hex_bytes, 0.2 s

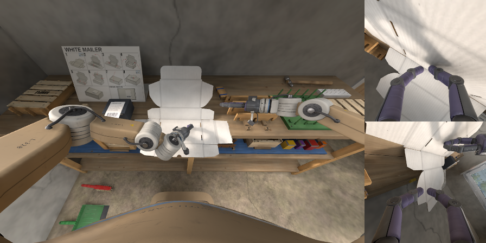R 195 408 417, -84 36 42, -55 -54 -64, 6, tips 0 -12 145, 0 11 146. L 20 509 355, 29 60 75, -83 54 -11, 9, tips 0 15 147, 0 -11 147. Base. Head 0 52. Camera 534, 0 79 61, 100 0 0

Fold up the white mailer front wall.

87F8567A886E7D9A86FFF8008138028007E77FF7DF7F77E3804803810D9A8007E0807800800800800800800800800
